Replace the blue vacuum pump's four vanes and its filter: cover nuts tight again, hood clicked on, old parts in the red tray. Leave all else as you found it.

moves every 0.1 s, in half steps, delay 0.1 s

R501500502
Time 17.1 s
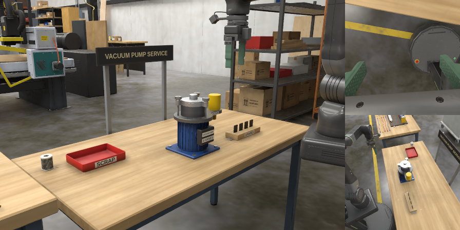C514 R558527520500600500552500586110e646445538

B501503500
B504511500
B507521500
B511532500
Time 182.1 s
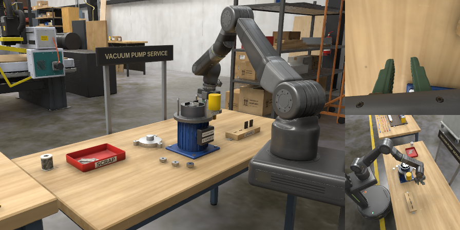C514 R552602647491600503579508439024e569486573

R610504511497510492500
R612506507498510494500
R611506502499510496500
R612508500499510496500
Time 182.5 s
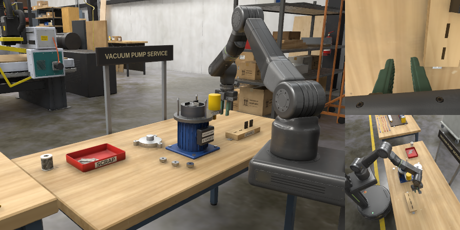C514 R577604650496600501574504433024e580486577

R608510495498508494500
R598512492498506494500
R574514493499506496500
R548514492
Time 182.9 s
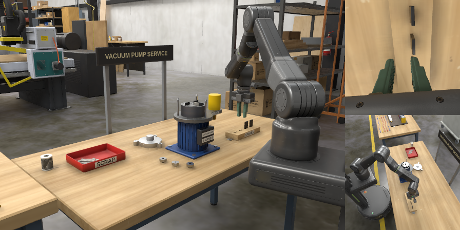C514 R599606649499600500570500429024e591486579

R522508493
hold
hold
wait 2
R498498497
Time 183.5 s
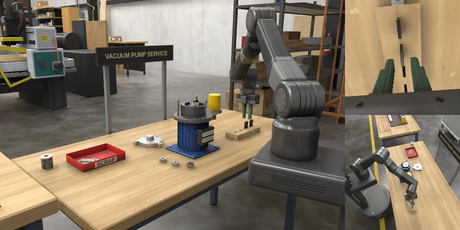C514 R603608648500600500569500428024e594487580

hold
hold
hold
R500512497
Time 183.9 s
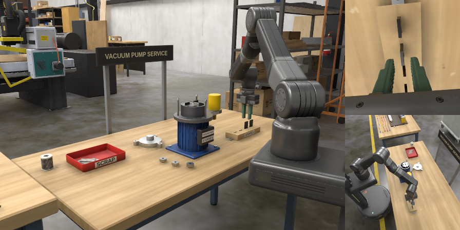C514 R603608648500600500569500428024e594487580

R502526499
R502530499
R500526500
R500516497
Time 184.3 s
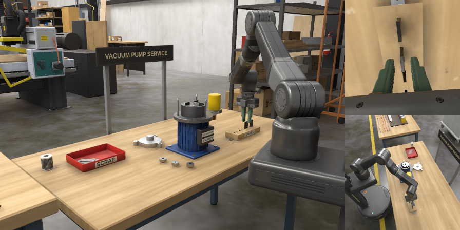C514 R603613648500600500569500428024e594490582

hold
R500498497
R499498498500500500476
hold
hold
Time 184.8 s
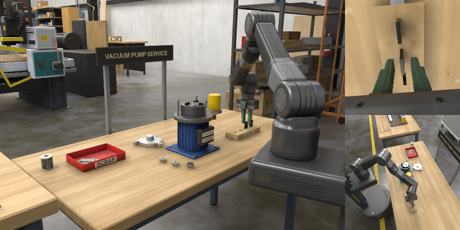C514 R603615648500600500569500428024e594491583

hold
hold
hold
hold
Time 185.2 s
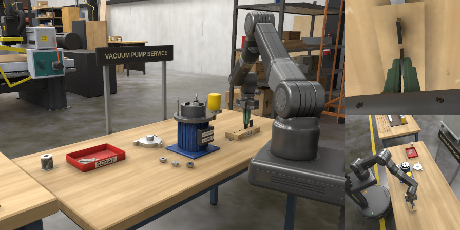C514 R603615648500600499569500428004e594491583

hold
R500474497
R500450497
R500436497
R499432496500496500500
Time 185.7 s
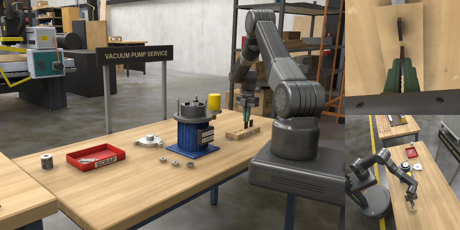C514 R603610648500600500569500428004e594488581

R492416493500486500500
R483402487500476500500
R471398477500470500500
R459402468500466500500
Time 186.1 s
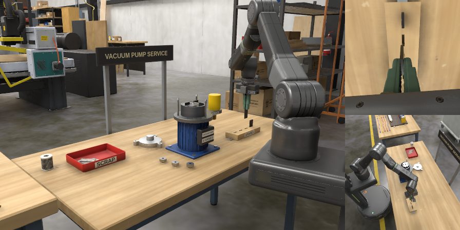C514 R601592647500600500576500435004e594478573

R447408462500462500500
R439414458500460500500
R433420453500458500500
R429426451498458501500
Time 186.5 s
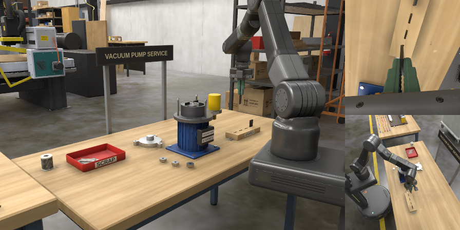C514 R590573640500600500591500458004e590466560

R424434447498456501500
R420442445500454500500
R417446442500454500500
R416450443498454501500
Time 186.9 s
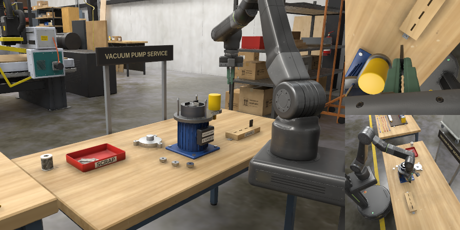C514 R573558629500600500600500491004e585458546

R414456441498456501500
R412464438500456500500
R411470437500456500500
R408476436500458500500
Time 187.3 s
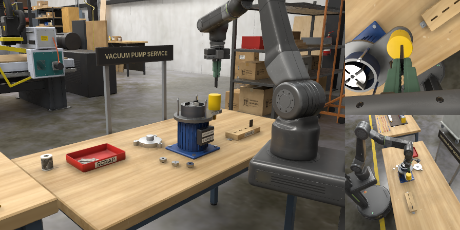C514 R554549617500600500597500525004e580454535

R408488436498460501500
R408500436498462501500
R412520441498464501500
R421538447501468502500
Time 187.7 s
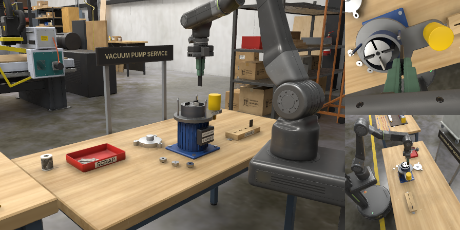C514 R534546603501600500585500553004e575452528

R447552462501476502500
R475556479500484500500
R492550493498492501500
R499538496
